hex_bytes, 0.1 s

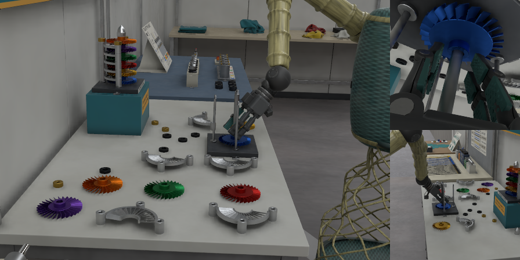R 151 512 1637, -63 77 -14, 23 1 -97, 43. Base. Camera 579, 1 30 95, 100 -3 0

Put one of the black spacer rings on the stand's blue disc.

78B8027788008008009CB800800800
